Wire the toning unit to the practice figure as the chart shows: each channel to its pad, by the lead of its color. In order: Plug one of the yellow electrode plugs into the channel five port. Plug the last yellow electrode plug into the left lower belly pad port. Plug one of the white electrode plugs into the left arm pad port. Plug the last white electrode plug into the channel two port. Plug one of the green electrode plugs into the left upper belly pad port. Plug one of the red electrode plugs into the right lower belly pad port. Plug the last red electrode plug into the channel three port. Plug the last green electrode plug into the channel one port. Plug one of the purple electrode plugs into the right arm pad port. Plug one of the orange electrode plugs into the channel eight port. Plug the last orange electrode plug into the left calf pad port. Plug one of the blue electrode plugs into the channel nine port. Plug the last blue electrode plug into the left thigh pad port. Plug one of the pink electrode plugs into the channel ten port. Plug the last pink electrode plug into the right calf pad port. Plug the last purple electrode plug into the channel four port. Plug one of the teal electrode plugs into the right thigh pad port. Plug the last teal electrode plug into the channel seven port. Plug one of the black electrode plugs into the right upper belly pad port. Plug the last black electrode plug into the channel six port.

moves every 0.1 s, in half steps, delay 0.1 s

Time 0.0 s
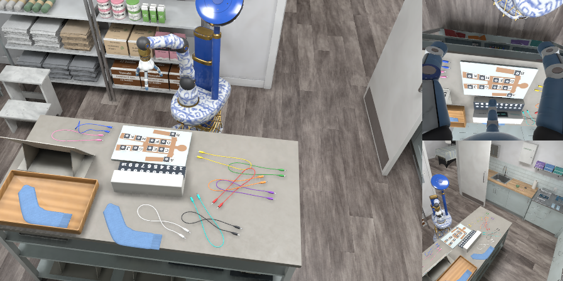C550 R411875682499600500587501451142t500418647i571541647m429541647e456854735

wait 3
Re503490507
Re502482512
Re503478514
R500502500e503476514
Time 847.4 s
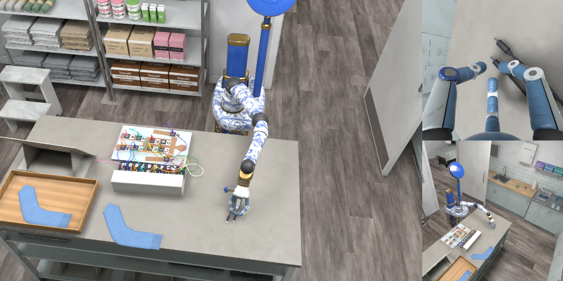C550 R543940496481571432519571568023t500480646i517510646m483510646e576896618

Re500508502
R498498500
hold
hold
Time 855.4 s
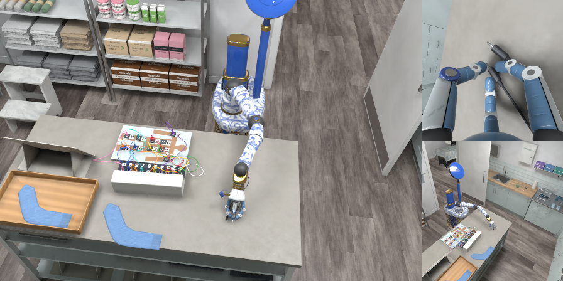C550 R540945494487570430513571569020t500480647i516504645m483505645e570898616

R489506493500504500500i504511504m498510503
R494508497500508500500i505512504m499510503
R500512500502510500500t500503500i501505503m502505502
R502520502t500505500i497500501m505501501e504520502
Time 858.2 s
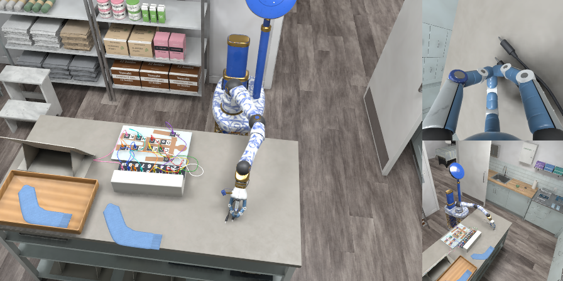C550 R544940494491571430509571570000t500494644i507503645m493503645e573894617

Rm503500501
Rt500503501i495498500m505498500
R500498500t500503498i493496496m506497496
R509484507500496500500t500501499i496498497m503498497
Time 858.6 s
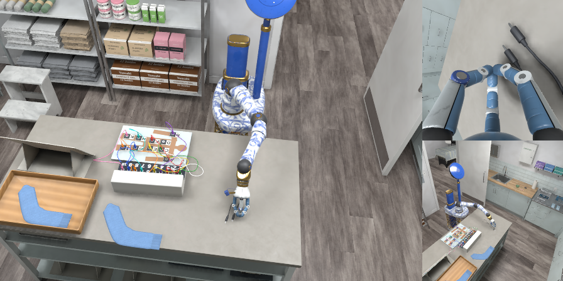C550 R547940495494571430506571571000t500493647i507504648m492504648e573894617

R520464516500492500500t500494499i503502498m497502498
R535460527500490500500t500489500i509505499m491505500
R547470536500488500500t500488501i510506500m491506501
R548482538500488500500m493505501
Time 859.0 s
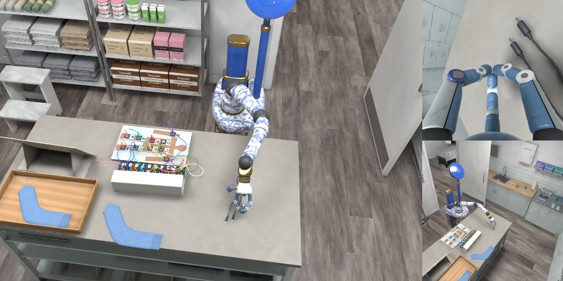C550 R553933499499570429501571570012t500485646i511506646m488506646e581886622

R539488531500492500500t500497500e536484525
R524492518502496500500e521498514
R509498507
hold
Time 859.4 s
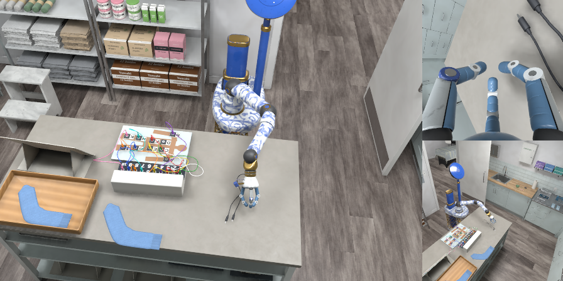C550 R561931505503571429498571571023t500480646i517510647m483510647e586885626

R500500500
hold
R482498496500508500500
R457500492500520500500
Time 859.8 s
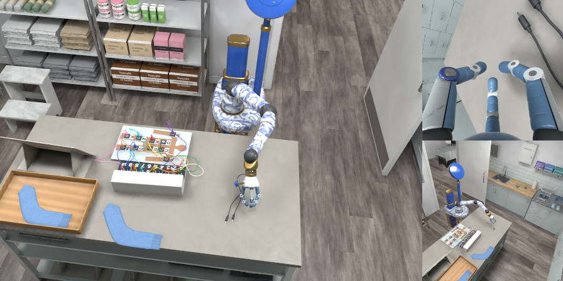C550 R559931505501571429499571571024t500480646i517510647m483510647e586885625

R449502491500524502500
R455500492500522502500
R471498495498514500500
R488500499
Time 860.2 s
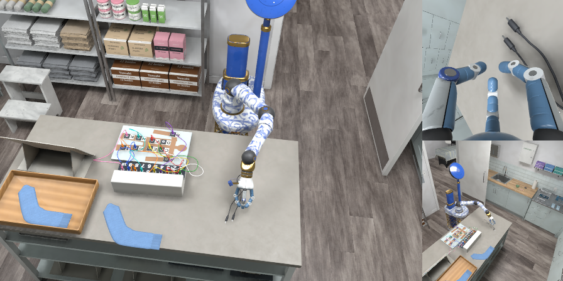C550 R549931503490571430510571570024t500480646i517510647m483510647e583887623

R498500500500502500500
hold
hold
R476514484500502500500t500501500i499500500m500499500
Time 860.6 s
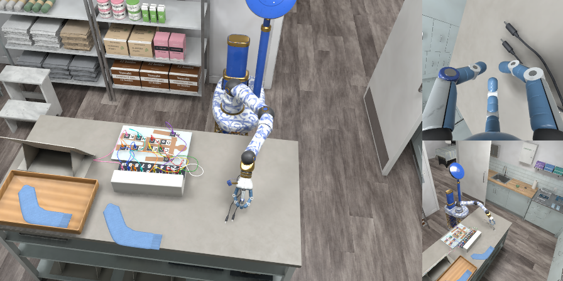C550 R549931503489571430510571570024t500480646i517510647m483510647e583887623

R455530470500504500500e455532468
R455540470500504500500
R470540479500504500500
R481534488
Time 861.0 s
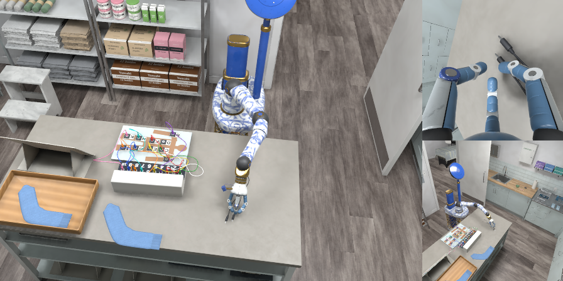C550 R541939497487571431512570570022t500481646i517510647m483509647e574893617

R490530495
R498520498
R500512500
R504508502500498500500
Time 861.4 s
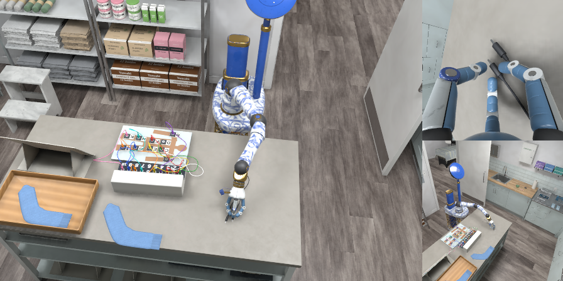C550 R540943496487571431513571570022t500481646i516510647m483509647e573896617

R510504501500496500500
R518500498500492500500
R522500498500490500500
R524500498500490500500
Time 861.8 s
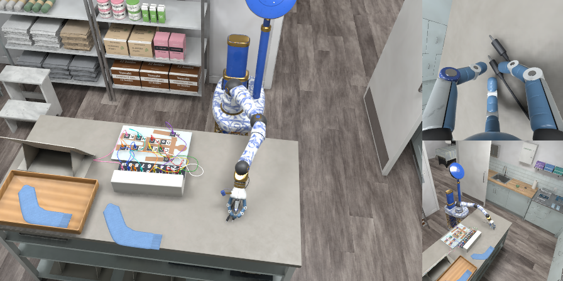C550 R543944496490571430509571570022t500481646i517509647m483509647e573895617

R526498498500490498500
R526498498500490498500i500501500
R524500498500490500500
R520500498500492500500e502506500
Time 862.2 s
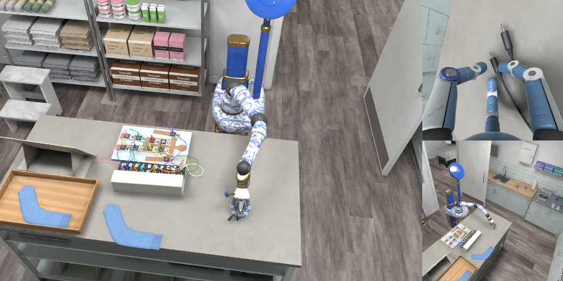C550 R549944495496571430504571571022t500481646i517510647m483509647e574894617

R514500499500494500500
hold
R498500498
R496504498
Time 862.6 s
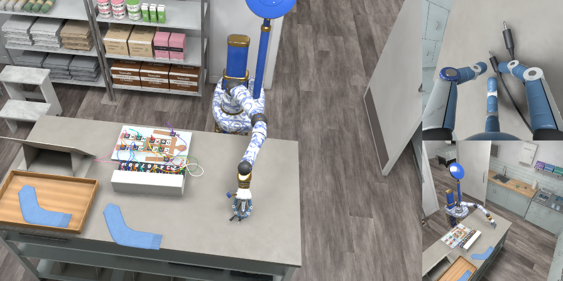C550 R551944495498571430502570571022t500481646i517509646m483509647e574895617

R498508500
Rm500501500
hold
Ri501503501m500503500
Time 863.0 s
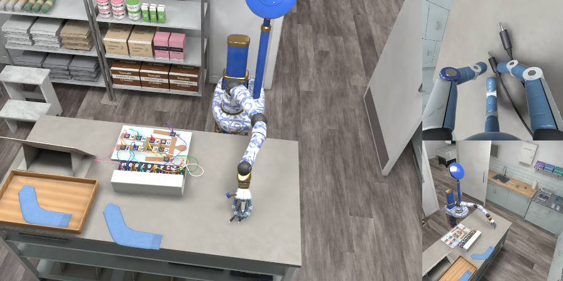C550 R550944495498571429502571571021t500481646i516508646m483507646e574895617

hold
Ri501504502m500504501
R498502498
R496498496i501505502m500504501
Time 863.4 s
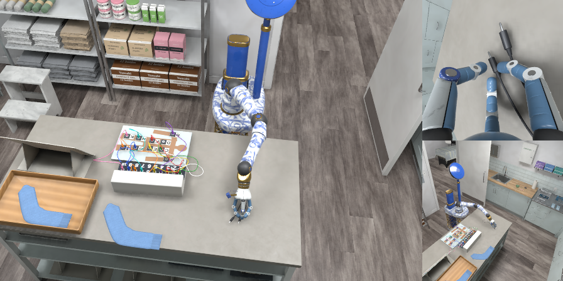C550 R550944495498571429502571571021t500481646i516508646m483508646e574895617

R493498489m500504501
R488500481i502504501
R495502486i503503501m500502501
R503502494i503502501
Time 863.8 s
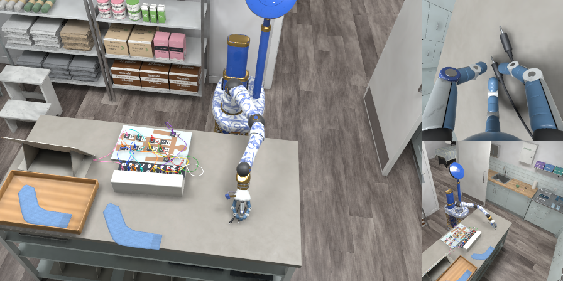C550 R549944492498571430502570571022t500481646i516511647m484511647e570896615

R510502497
R508504499i502501501m499501501
R506504499m498500501
hold
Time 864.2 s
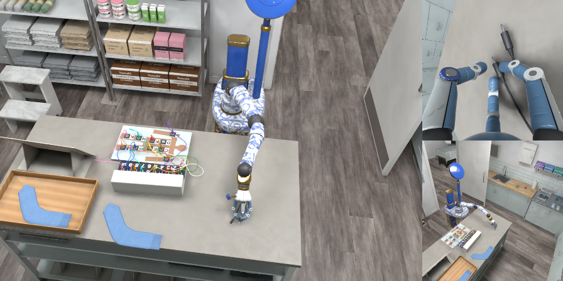C550 R551944492498571429502571571023t500481646i518510647m485511647e570896616

R499502506i500502500
R495504510i499502500m498501500
R497506508
R496510504
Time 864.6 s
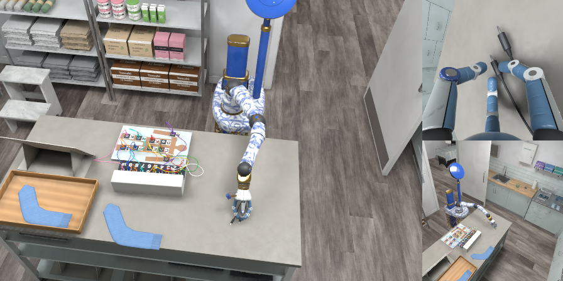C550 R550944494498571429502571571022t500481646i517509646m483509647e572895616

hold
hold
R500506502
Ri501505501m500504501
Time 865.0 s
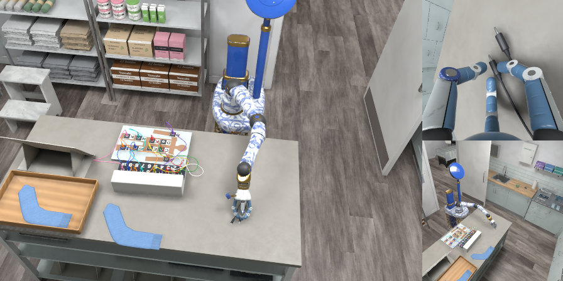C550 R550944494498571429502571571021t500481646i516507646m482507646e572895617

Ri501506501m500505501
Ri501507502
Rm500506501
R500500500500508500500i501507502
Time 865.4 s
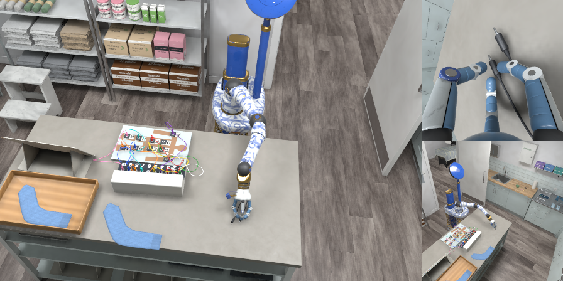C550 R550944494498571429502571571021t500481646i516508646m483508646e572895617

R498494500500516500500i501508502m500506501
R498498500502518500500m500505501
R498504498502518500500t500502500i498500500m502500500
R498512498500512500500t500505500i496496500m504496500
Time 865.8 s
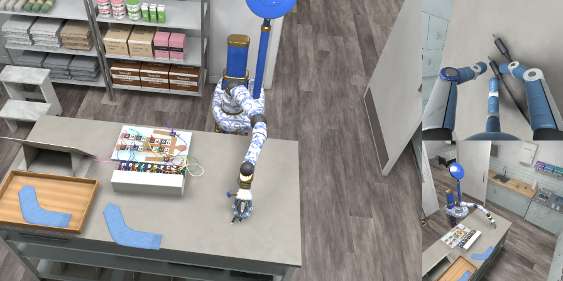C550 R550944494489571430511571570022t500481646i515511647m484512647e573897617

R498518500i496496500
R498516500t500505500i496497500m503498500
R500514498t500505500i500502501m499502501
Rt500502499i497501499m503501499
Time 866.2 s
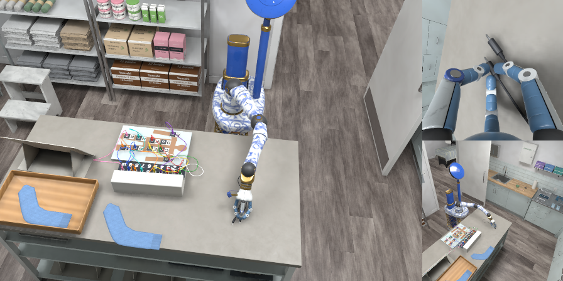C550 R549945494488570430512571569010t500487646i512504646m487504646e574898617

R498512498t500509495i486496493m513496494
R498512498t500506497i490498496m510498497
Rt500504498i493500498m507500498
R500510498
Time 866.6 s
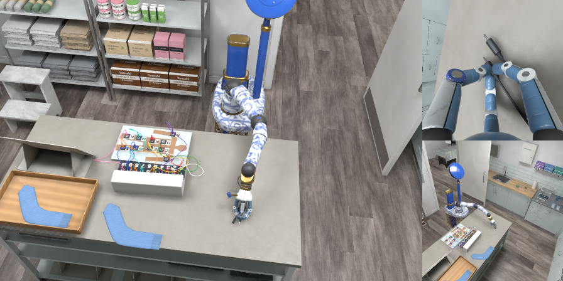C550 R549945494488570430512571569006t500489646i510502645m488502645e574898617

hold
hold
hold
R500498498
R500486498e498500498
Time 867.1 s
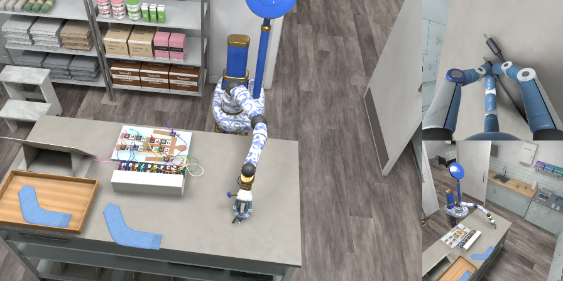C550 R549945494488571430512571570006t500490645i511502646m488503645e574898617

R498476498
R498474500t500503499i491498496m509498497
R500484500i490497495m510498496
R500494500t500503498i489496494m511497495
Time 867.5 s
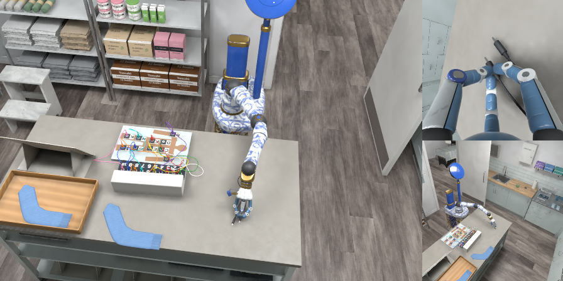C550 R549941494488571430512571570004t500493644i511503646m488504646e574896617

Rt500504498i488496494m512496494
Rt500504498i487496493m513496493
Rt500504498i486495492m514495492
Rt500505498i485495492m515494492
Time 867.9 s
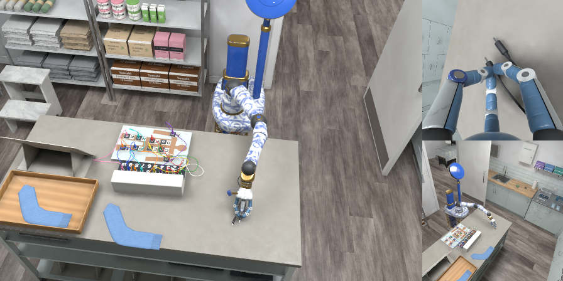C550 R549941494488571430512571570001t500494643i509502645m490503645e574896617

Rt500505497i485495491m514495492
Rt500506496i484494490m515495491
Ri483494489m516494490
Rt500507496i482493489m517493490
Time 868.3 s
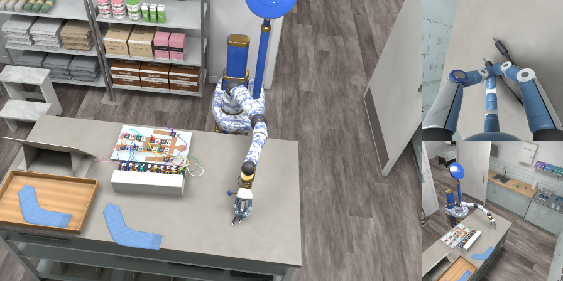C550 R549941494488571430512571570001t500495642i510502645m490502645e574896617

Ri481493488m518493489
R498496502t500508495i480492487m519493488
R493474515t500509495i479492486m519492487
R487450529500500502500t500510494i478491485m520492486
R476432546503494510500i477491484m521491485
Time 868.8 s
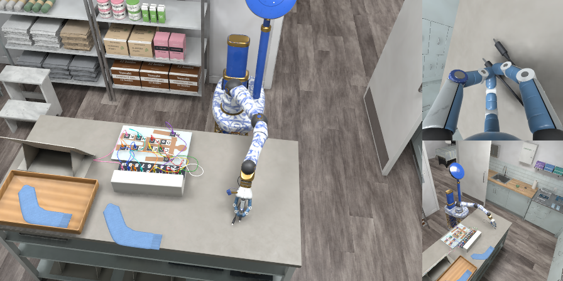C550 R548937496488570430512571569000t500496642i510501645m490502645e577892619

R467424557506490518500t500511493i476490483m522491484e539450529
R458426566510484527500i475490483m523490484e535452531
R452432571513480535500t500512492i474490481m524490483e531454531
R445442575516478539500m523490483e529462532
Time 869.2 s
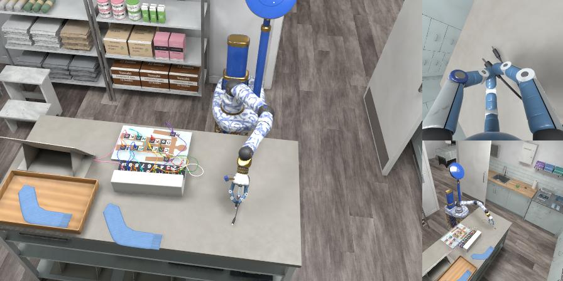C550 R540921509484572432494568573000t500496642i510501645m490502645e586880626

R443450579518474543500i475490482e527468530
R441456580520472544500t500511493
R441458578522472544500
R440462574524472544500
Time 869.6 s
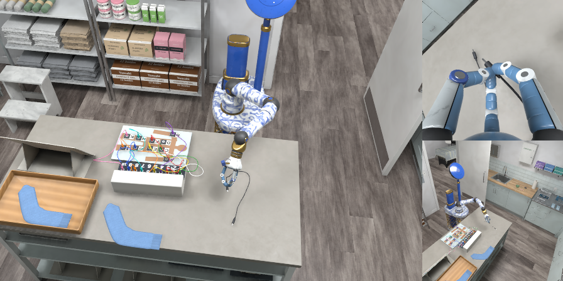C550 R527911527474573437459551576000t500496642i510501645m490502645e591872633

R440466572526472544500e510484517
R440470572528472544500
R440476570528472544500
R438482570530470541500
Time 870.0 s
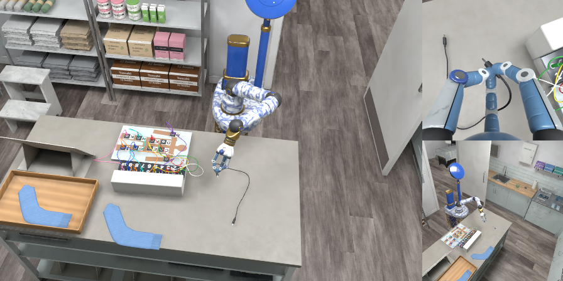C550 R514904543463574444431518570000t500496642i510501645m490502645e593868637

R436488568532470539500e501486508
R436494568533472537500e500492504
R436496568533472537500
R434496568533472537500
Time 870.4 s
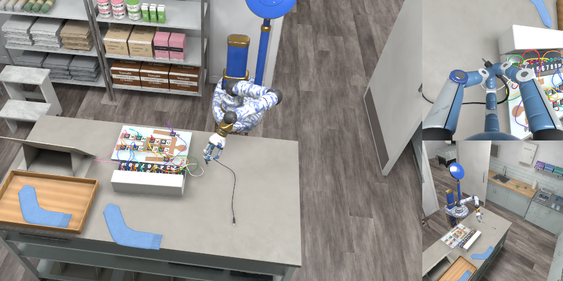C550 R500902559453574452417482552000t500496642i510501645m490502645e592864639

R432498568535472535500
R430498571537472535500
R428498575539472533500e486484499
R427498577539474531500
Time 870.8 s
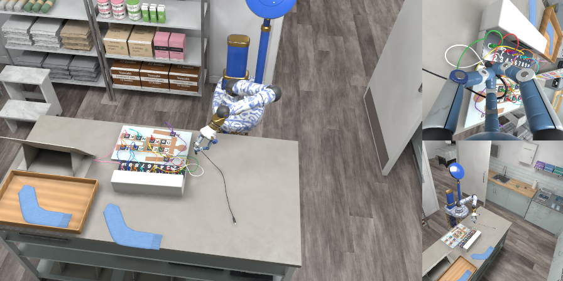C550 R485902575444573460417449523000t500496642i510501645m490502645e590859640

R425498577539476531500
R423498579537476527500
R423500579534478523500
R419506578532482521500e454462500
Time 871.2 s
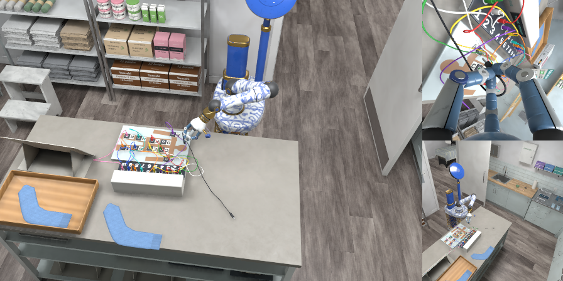C550 R468902592437570468428431490000t500496642i510501645m490502645e582850641

R418510576530484517500e444458501
R418518572517492511500e425444511
R420528567504498504500e408434522
R427546559e391430534
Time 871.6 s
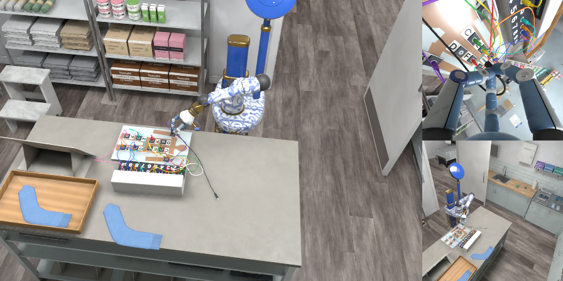C550 R450906609432569473438427471000t500496642i510501645m490502645e565838644

R440562548e383440539
R461572534500502500500e425490491
R480576520e477552428
R491566507
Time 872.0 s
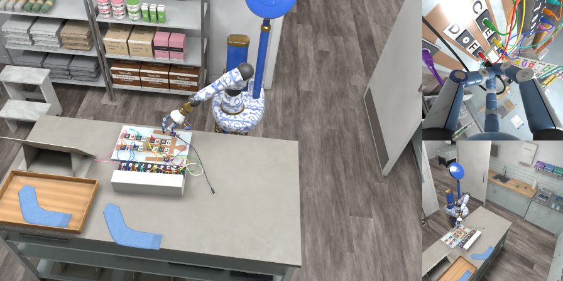C550 R438920618432569473437427471000t500496642i510501645m490502645e549836641

R494548503
R498526504
hold
R500500500
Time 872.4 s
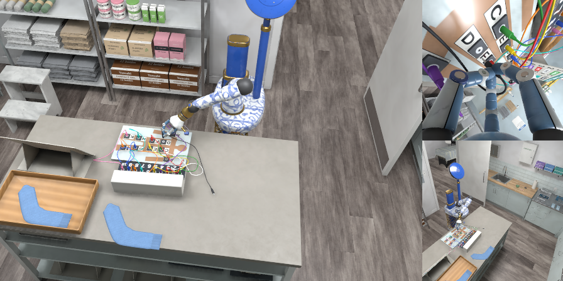C550 R438929619432569473438427472000t500496642i510501645m490502645e550844632

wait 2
R500500500
hold
R500502498500502500500
R500504496498502500500
R502506496496502500500
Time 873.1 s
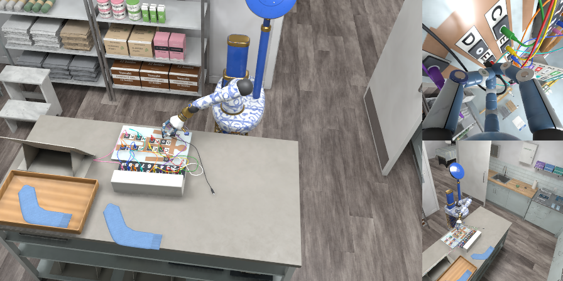C550 R438929618432568474437427472000t500496642i510501645m490502645e550845632

R502508498496504500500
R500506496
R500506496498502500500
R500506498
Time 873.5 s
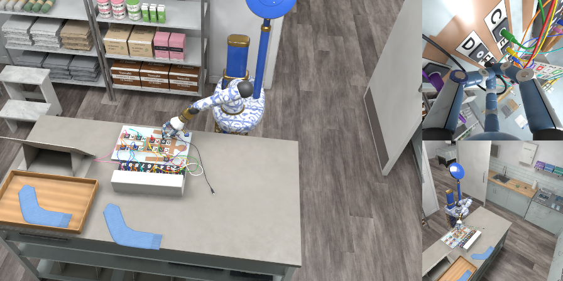C550 R438931617431568473437426475000t500496642i510501645m490502645e550847630

R500506500
hold
R500502502
R500502500
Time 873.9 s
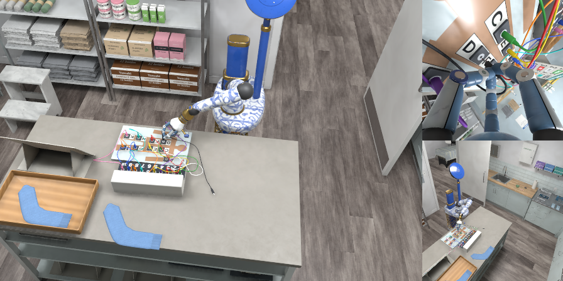C550 R438932617431568473437426476000t500496642i510501645m490502645e550848629

R500502500
hold
R500502500
hold
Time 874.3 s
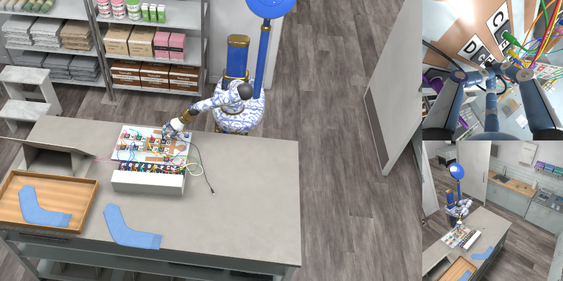C550 R438933617431568473437426476000t500496642i510501645m490502645e550849628

hold
R500500500
R500502500
hold
R500502500
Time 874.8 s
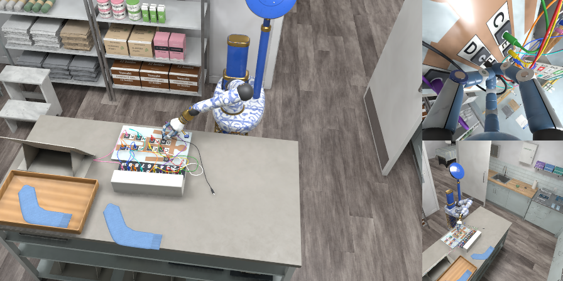C550 R438933617431568473437426476000t500496642i510501645m490502645e550849628

hold
R500502500
hold
R500502502
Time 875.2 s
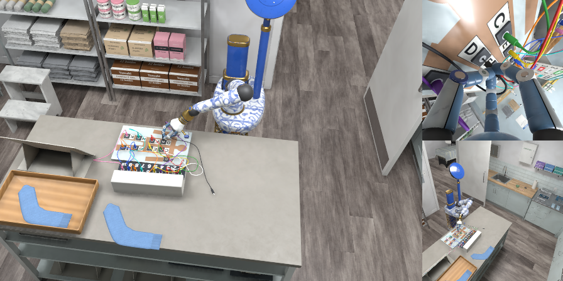C550 R438934617431567473437426476000t500496642i510501645m490502645e550850628

hold
R500502500
hold
R500502500
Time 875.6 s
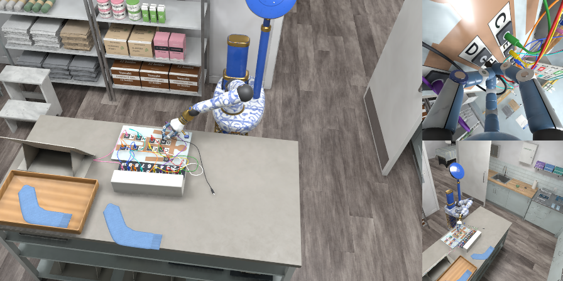C550 R438934617431567473437426476000t500496642i510501645m490502645e550850627

hold
R500500500
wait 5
Rt500514491i472488478m526488480
R500504500t500518487i467485472m531485474
R500510500t500519486i466485470m532485472
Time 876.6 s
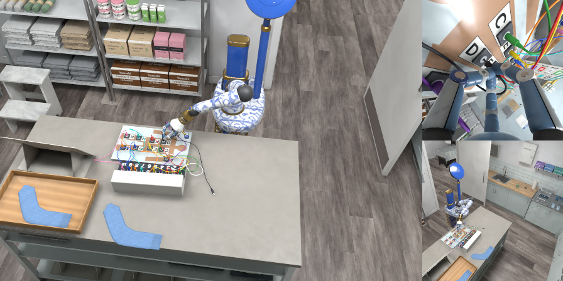C550 R438934617431567473437426476000t500497642i510501645m490502645e550851627

R500514500t500519486i465484469m533484471
R500516500m533484470
R500514500
R502514500i465483468
